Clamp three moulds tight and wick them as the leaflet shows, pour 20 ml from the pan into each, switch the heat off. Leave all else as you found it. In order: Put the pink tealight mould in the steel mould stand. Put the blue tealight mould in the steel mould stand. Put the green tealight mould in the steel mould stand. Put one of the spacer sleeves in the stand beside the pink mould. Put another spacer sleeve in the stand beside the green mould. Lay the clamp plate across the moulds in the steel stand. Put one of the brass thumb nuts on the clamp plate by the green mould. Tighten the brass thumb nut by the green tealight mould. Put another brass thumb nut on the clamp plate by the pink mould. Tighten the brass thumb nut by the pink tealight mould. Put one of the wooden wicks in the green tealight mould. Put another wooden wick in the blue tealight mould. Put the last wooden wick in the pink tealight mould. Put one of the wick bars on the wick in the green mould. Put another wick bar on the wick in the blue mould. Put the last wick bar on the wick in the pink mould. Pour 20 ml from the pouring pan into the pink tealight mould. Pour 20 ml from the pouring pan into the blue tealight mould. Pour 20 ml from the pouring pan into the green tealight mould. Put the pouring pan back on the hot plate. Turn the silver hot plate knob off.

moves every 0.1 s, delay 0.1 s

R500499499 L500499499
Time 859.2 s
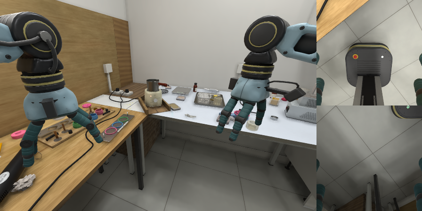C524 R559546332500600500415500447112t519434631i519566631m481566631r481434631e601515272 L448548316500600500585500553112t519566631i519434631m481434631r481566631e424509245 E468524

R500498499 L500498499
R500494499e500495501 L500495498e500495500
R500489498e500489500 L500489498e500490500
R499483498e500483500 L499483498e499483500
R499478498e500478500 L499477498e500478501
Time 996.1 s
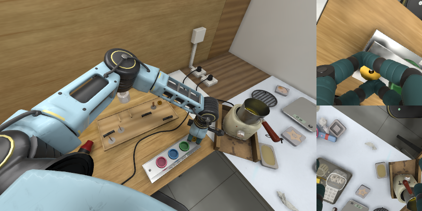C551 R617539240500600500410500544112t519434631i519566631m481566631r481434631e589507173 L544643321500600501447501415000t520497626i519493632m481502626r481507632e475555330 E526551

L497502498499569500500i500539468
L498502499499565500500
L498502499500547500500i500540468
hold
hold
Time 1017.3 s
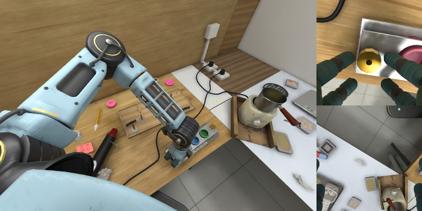C551 R617538240500600500410500544112t519434631i519566631m481566631r481434631e589507173 L522643300500600498574501567033t518524631i519475631m481477631r481523630e466546333 E526551

L491499507
L492500506
L495500505501500501500
L497500503
hold
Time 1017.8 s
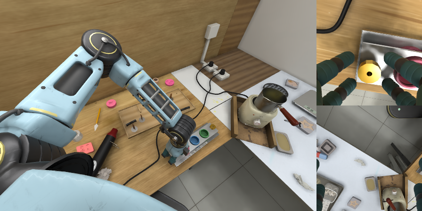C551 R617538240500600500410500544112t519434631i519566631m481566631r481434631e589507173 L520643303500600500574500567033t518524631i519475631m481476631r481524631e464545334 E526551

hold
hold
L498500499500478500500t500495500i500505500m500504500r500495500
L498500499500455500500
L499500499501439500500t500495500i500505500m500504500r500495500e497507501
L499499500501434500500t500495500i500505500m500504500r500495500
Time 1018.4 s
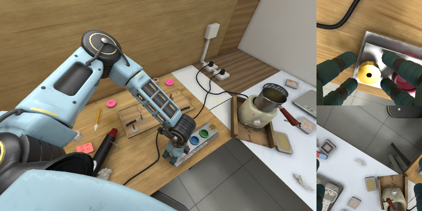C551 R617538240500600500410500544112t519434631i519566631m481566631r481434631e589507173 L519643303499600500558501582026t518521631i519478631m481478631r481521631e463546334 E526551

L499499500501432500500i500504500m500504500
L499500500500432500500t500497499i500504499m500503499r500496499e495509501
L499500500500432499500t500493498i500510497m500510497r500490497
L499500500500435499500t500501500i500501500m500501500r500499500
L499500499500454500500t500502501r500502501
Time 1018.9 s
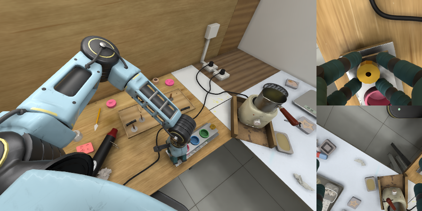C551 R617538240500600500410500544112t519434631i519566631m481566631r481434631e589507173 L519643303500600500463500593013t518515630i519485630m481484630r481514630e461550334 E526551

L499499499500476500500m500497502
hold
L499500500
L499500500
hold
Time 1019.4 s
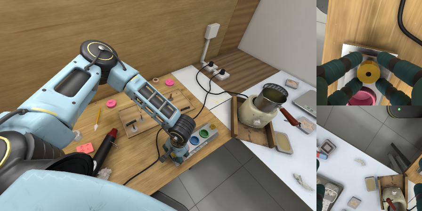C551 R617538240500600500410500544112t519434631i519566631m481566631r481434631e589507173 L519643303500600500429500571016t518516631i519484631m481484631r481516631e460552335 E526551

Lt500495500i500504500m500505500r500495500
hold
Lt500495500i500504500m500505500r500495500
Lt500495500i500504500m500505500r500495500
Lt500495500i500504500m500505500r500495500
Lt500495500i500505500m500505500r500495500
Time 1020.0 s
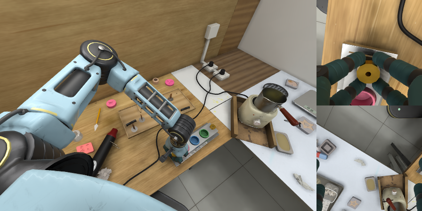C551 R617538240500600500410500544112t519434631i519566631m481566631r481434631e589507173 L519643303500600500429500571006t518510631i519488631m481489631r481511631e460552335 E526551

Lt500499500i500505500m500501500r500495500
Li500505500
Lt500495498i500505498m500507497r500495498
Lt500489495i500514493m500516493r500487493
Lt500484492i500522487m500524487r500479487
Lt500484491i500523486m500524486r500477486
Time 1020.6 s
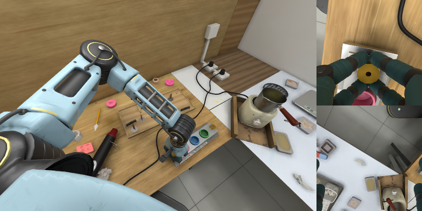C551 R617538240500600500410500544112t519434631i519566631m481566631r481434631e589507173 L519643303500600500430500571000t519506631i519492631m481492631r481506631e460552335 E526551

L499499500500512500500m500524486e503495500
L499499500500533500500
L499499500500553500500t499491496i500515492m500516492r500485492
L499499500500564500500t499489495i500518490m500518490r500482490e506490499
L498499500500568499500t499488494i500520489m500521489r500480489
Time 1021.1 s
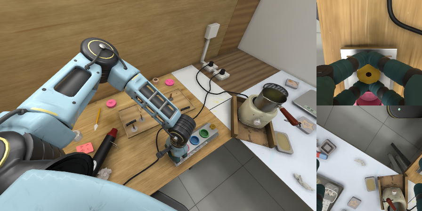C551 R617538240500600500410500544112t519434631i519566631m481566631r481434631e589507173 L519643303499600500455500589000t519504630i519493631m481494631r481505631e461550335 E526551

L498499500500569500500t499486493i500522487m500523487r500478487
L498499500500569500500e507490498
L498499500500569500500
L498499500500569500500
L498499500500569500500e506491498
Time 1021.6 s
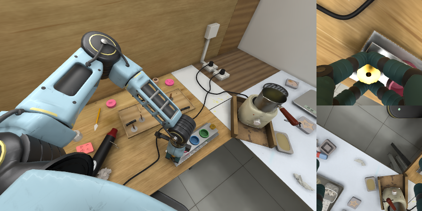C551 R617538240500600500410500544112t519434631i519566631m481566631r481434631e589507173 L519643303500600500560500580000t519504630i519493631m481494631r481505631e463546334 E526551

L498499500500569500500
L498499500500569500500
L498499500500569500500e505491498
L498500501500569500500
L498500501500569500500
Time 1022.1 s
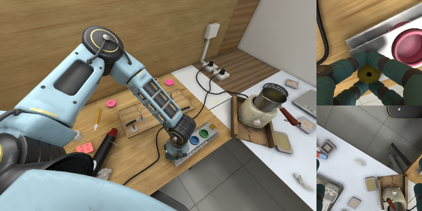C551 R617538240500600500410500544112t519434631i519566631m481566631r481434631e589507173 L519643303500600500600500500000t519504630i519493631m481494631r481505631e465543333 E526551

L498499501499569500500e504492498
L498499501499569500500
L499499501499569500500
L499499500500569499500e504493498
L499499500500569499500
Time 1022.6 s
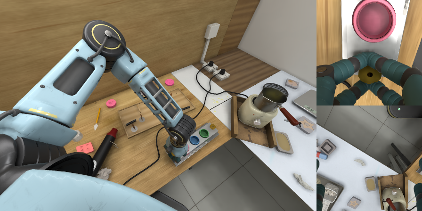C551 R617538240500600500410500544112t519434631i519566631m481566631r481434631e589507173 L519643303499600500552500415000t519501629i519495630m481495631r481505631e467540332 E526551

L499499500500569499500
L499499500500569500500
L498500500500569500500i500521488e504494498
L498500500500569500500
L498499500499569500500r500477486
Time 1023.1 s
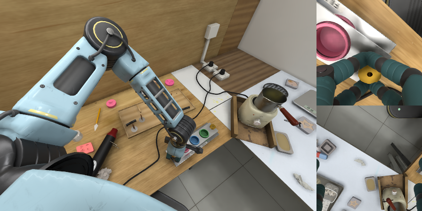C551 R617538240500600500410500544112t519434631i519566631m481566631r481434631e589507173 L519643303500600500454500411000t520500629i519495630m481495631r481505631e469538331 E526551

L498499500499569500500e496505502
L498500500500569500500
L498500500500569500500
L499499500500557500500
L499500500500535500500m500523486
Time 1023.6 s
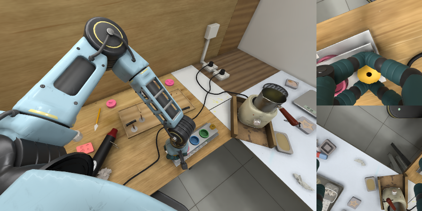C551 R617539240500600500410500544112t519434631i519566631m481566631r481434631e589507173 L519644303500600500400500493000t520500628i519493631m481494631r481505631e469538332 E526551

Li500523486
hold
L499499500500501500500
hold
hold
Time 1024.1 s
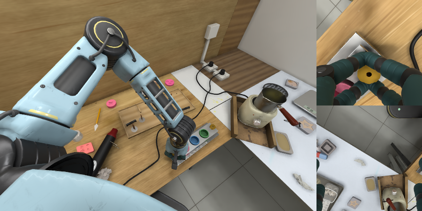C551 R617539240500600500410500544112t519434631i519566631m481566631r481434631e589507173 L519643303500600500403500524000t520500628i519493631m481494631r481505631e469538332 E526551

Lt499491495m500522487r500478487
Lt499497497i500516491m500515491r500485491
Lt499508501i500501497m500500497r500500497
Lt499516503i500491500m500490500r500510500
Lt499516504i500488502m500489501r500512501
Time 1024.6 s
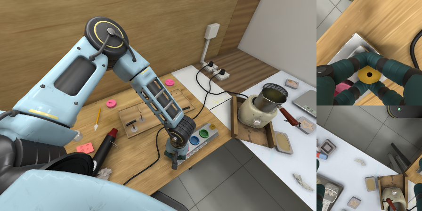C551 R617539240500600500410500544112t519434631i519566631m481566631r481434631e589507173 L519644303500600500403500524000t519503628i519494629m481493630r481507630e469538332 E526551

L498499500t499514503i500487502m500490502r500512502
Li500490501r500507501
Lt500501500i500497500m500498500r500502500
L499500500500496500500i500501500
L499499500500477500500r500499500
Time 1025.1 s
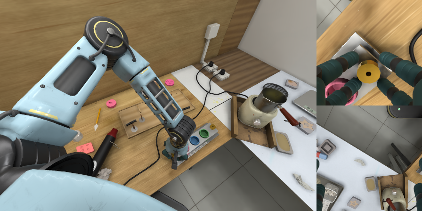C551 R617539240500600500410500544112t519434631i519566631m481566631r481434631e589507173 L519643303500600500403500523022t518519632i519481631m481483631r481518631e469538331 E526551

L499498500500456500500
L499498499500440500500
L499499499500434500500
L499500500500432500500
L499500500501431500500e498504501
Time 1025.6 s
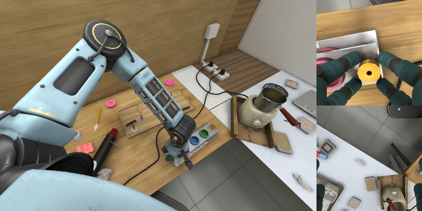C551 R617539240500600500410500544112t519434631i519566631m481566631r481434631e589507173 L519643303499600500416499445018t519518631i519483631m481483631r481517631e467540332 E526551

L498500500501431500500
L498499499501431500500
L499499499500431499500
L499500499500431499500
L499500500500431500500e495506502
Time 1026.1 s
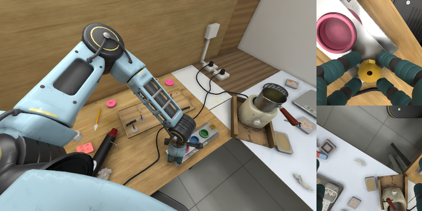C551 R617538240500600500410500544112t519434631i519566631m481566631r481434631e589507173 L519643303500600500493500400018t519518631i519483631m481483631r481517631e466542333 E526551

L499500500501431500500
L499500500501431500500
L499500499501431500500
L499499499500431500500
L499499500500431500500e496507501
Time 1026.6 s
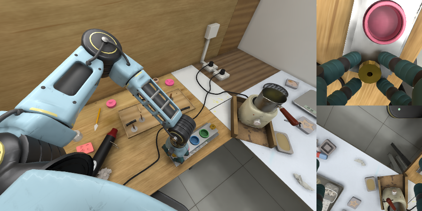C551 R617538240500600500410500544112t519434631i519566631m481566631r481434631e589507173 L519643303500600500582500443018t519518631i519483631m481483631r481517631e464545334 E526551

L499500500500431500500
L499500500501431500500
L499500499501431500500
L498500499500432500500
L499500499500432500500e495508501
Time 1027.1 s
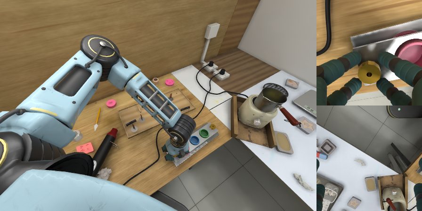C551 R617538240500600500410500544112t519434631i519566631m481566631r481434631e589507173 L519643303500600500592500540018t519518631i519483631m481483631r481517631e462549334 E526551

L498500500500431500500
L499499500500431500500
L499500500500431500500
L499500499500431500500e495511500
L499500500500431500500
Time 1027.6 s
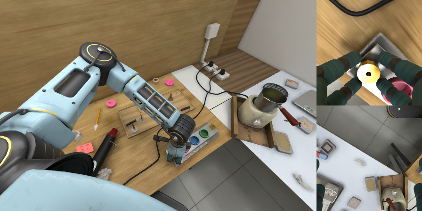C551 R617538240500600500410500544112t519434631i519566631m481566631r481434631e589507173 L519643303500600500514500599018t519518631i519483631m481483631r481517631e459553335 E526551

L499500500501431500500
L499501500500435500500
L499501499500454500500
L499501499500476500500
hold
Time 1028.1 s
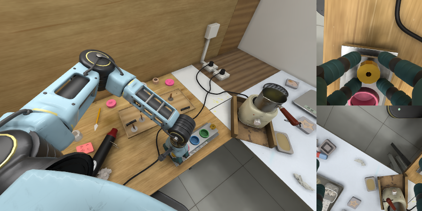C551 R617538240500600500410500544112t519434631i519566631m481566631r481434631e589507173 L519643303500600500431500572018t519518631i519483631m481483631r481517631e456559335 E526551

L499500500500498500500
hold
hold
Lt500494500i500505500m500505500r500495500
hold
Lt500494500i500505500m500505500r500495500
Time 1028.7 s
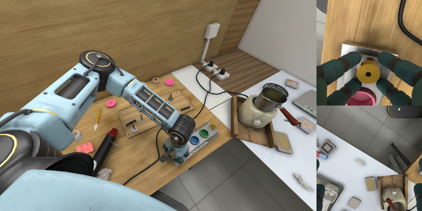C551 R617538240500600500410500544112t519434631i519566631m481566631r481434631e589507173 L519643303499600500429500571017t519516631i519484631m481483631r481516631e456559335 E526551

Lt500494500i500505500m500505500r500495500
Lt500494500i500505500m500505500r500495500
Lt500494500i500506500m500505500r500495500
Lt500499500i500506500m500501500r500495500
Lt500497499i500503499m500502499r500498499
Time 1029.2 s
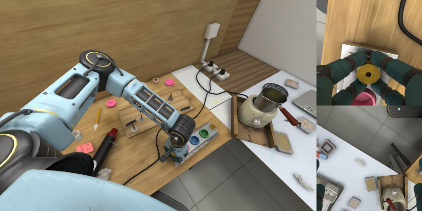C551 R617538240500600500410500544112t519434631i519566631m481566631r481434631e589507173 L519643303499600500429500571002t519508632i519490632m481490631r481509631e456559335 E526551

Lt500491496i500510495m500511495r500491495
Lt500485492i500518489m500520489r500483490
Lt500483491i500524486m500524487r500478487
Lt499487493i500520489m500519490r500482490
L499499500500512500500t499490495i500516492m500515493r500486493e501494501
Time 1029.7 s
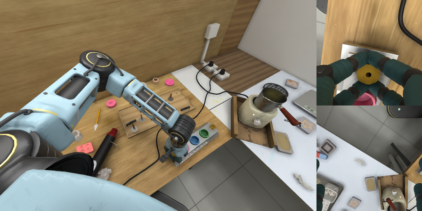C551 R617538240500600500410500544112t519434631i519566631m481566631r481434631e589507173 L519643303499600500429500571000t519504630i519493631m481494630r481505629e456559335 E526551

L499499500500534499500t499492496i500515492m500516492r500485492
L499499500500554499500t499493497i500515492m500515493r500486493
L499499500500564500500t499493496i500516491m500516492r500485492e508488500
L499499500500568500500t499491495i500519489m500518490r500482490
L499499500500569500500t499490494i500521488m500520489r500480489
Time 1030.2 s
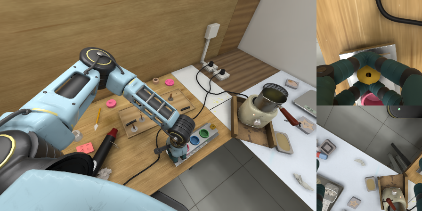C551 R617538240500600500410500544112t519434631i519566631m481566631r481434631e589507173 L520643303500600500473500596000t519501629i519494630m481494630r481505630e458556335 E526551

L499499500500569500500t499489494i500522487m500521488r500479488e507486500
L498499500500569500500
L498499499500569500500
L498499500500569500500
L498499500500569500500e506489499
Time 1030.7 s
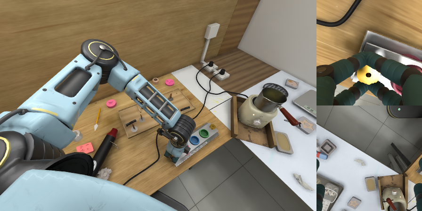C551 R617538240500600500410500544112t519434631i519566631m481566631r481434631e589507173 L519644303500600500575500566000t519500629i519494630m481494630r481505630e461550335 E526551

L498499500500569499500
L498499500500569500500
L498499500500569500500e505489499
L498499500500569500500
L498499500500569500500
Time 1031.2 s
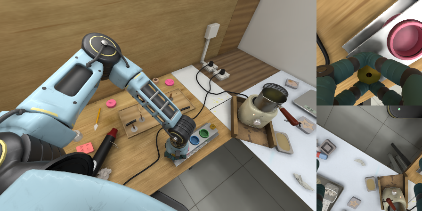C551 R617538240500600500410500544112t519434631i519566631m481566631r481434631e589507173 L519644303500600500598500480000t519501629i519494631m481495630r481505630e463547334 E526551

L498499500500569500500
L498499500499569500500e505491498
L499499500499569500500
L498499500499569500500
L498500500500569500500e505491498
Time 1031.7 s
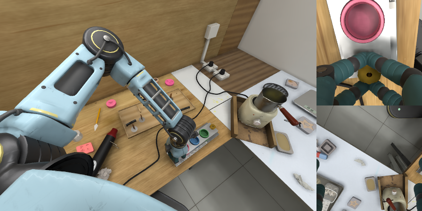C551 R617538240500600500410500544112t519434631i519566631m481566631r481434631e589507173 L519643303499600500533500406000t519501629i519494631m481495630r481505630e465543333 E526551

L498500501500569499500
L498499500500569500500
L499499500500569500500
L499500501500569500500e505493498
L499500501499569500500
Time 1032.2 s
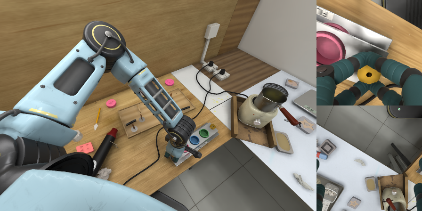C551 R617538240500600500410500544112t519434631i519566631m481566631r481434631e589507173 L519643303500600500437500422000t519500629i519494631m481495630r481505630e467540333 E526551

L499500500499569500500
L499500500500569500500
L499499500500557500500
L499499500500535500500
hold
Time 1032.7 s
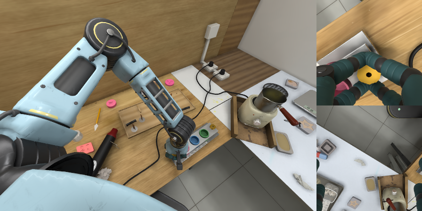C551 R617538240500600500410500544112t519434631i519566631m481566631r481434631e589507173 L519644303500600500401500511000t519500629i519494631m481495630r481505630e469539332 E526551

Lt499492495i500519489m500517490r500482490
Lt499493497i500517491m500515492r500484492
Lt499494497i500516492m500514493r500485493
Lt499493497i500517491m500515492r500485492
Lt499499498i500510494m500509495r500490495
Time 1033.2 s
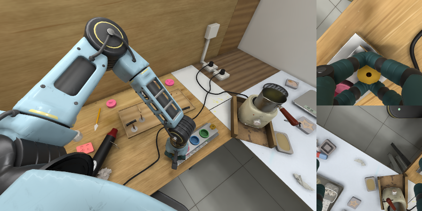C551 R617538240500600500410500544112t519434631i519566631m481566631r481434631e589507173 L519644303500600500403500524000t519500629i519494631m481494630r481505630e469538332 E526551

Lt499509501i500499498m500498499r500502499
Lt499516503i500490501m500490501r500510501
Lt499516503i500487502m500489501r500512501
Lt499514502i500487502m500488502r500512502
Lt500506501i500490501m500493501r500506501
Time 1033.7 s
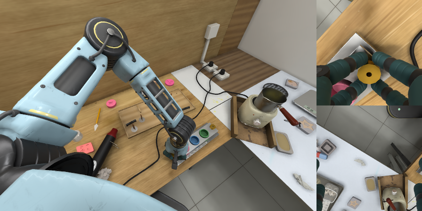C551 R617538240500600500410500544112t519434631i519566631m481566631r481434631e589507173 L519644303500600500403500523009t519514631i519488631m481488631r481512631e469538332 E526551

Lt500501500i500497500m500498500r500502500
L499500500500497500500t500498500i500501500m500501500r500499500
L499499500500478500500e502499499
L498498500500456500500i500502500
L498498499501440500500
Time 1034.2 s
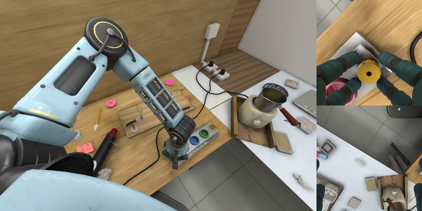C551 R617538240500600500410500544112t519434631i519566631m481566631r481434631e589507173 L519644303500600500401500516020t518518632i519481631m481482631r481517631e469538332 E526551

L499499499501433500500
L499500499500432500500
L499500500500431500500
L499500500500431500500e495505502
L499499500501431500500
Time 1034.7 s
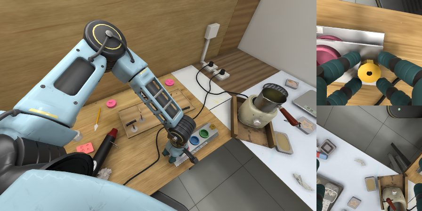C551 R617539240500600500410500544112t519434631i519566631m481566631r481434631e589507173 L519643303499600500429499430019t518517632i519482631m481483631r481517631e468540332 E526551

L499499500501431500500
L499499499501431500500
L499500499501431500500
L498500499501431500500e496506502
L499500500501431499500
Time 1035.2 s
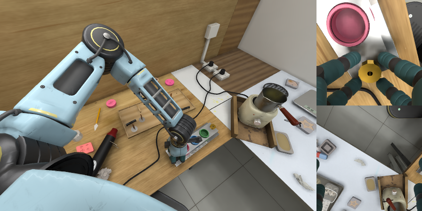C551 R617538240500600500410500544112t519434631i519566631m481566631r481434631e589507173 L519643303499600500524500403019t518517632i519482631m481483631r481517631e466543333 E526551

L499500500501431499500
L499500499500431500500e494508502
L499499500500431500500
L498499500500431500500
L499499500501431500500
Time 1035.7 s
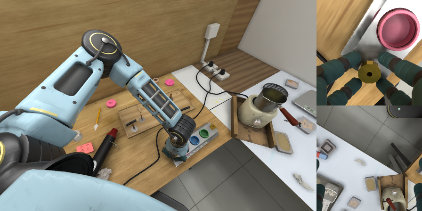C551 R617538240500600500410500544112t519434631i519566631m481566631r481434631e589507173 L519643303500600500598500480019t518517632i519482631m481483631r481517631e463547334 E526551

L499500499501431500500e497507501
L499500499500431500500
L499500499500431500500
L499500500500432500500
L498500500500432500500e494508501
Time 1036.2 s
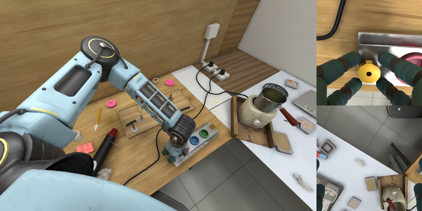C551 R617539240500600500410500544112t519434631i519566631m481566631r481434631e589507173 L519643303500600500575500566019t518517632i519482631m481483631r481517631e461550335 E526551

L499499500501431500500
L499499499500431500500
L499500499500431500500
L499500499500431500500
L499501500500435500500e495509500
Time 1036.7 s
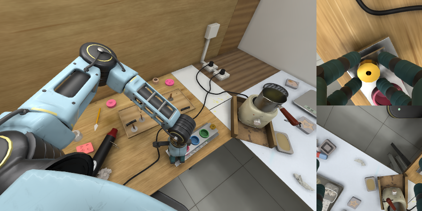C551 R617538240500600500410500544112t519434631i519566631m481566631r481434631e589507173 L519643303500600500483500599019t518517632i519482631m481483631r481517631e458554335 E526551

L499501500500454500500
L499501500500476500500
L499500499500491500500
hold
hold
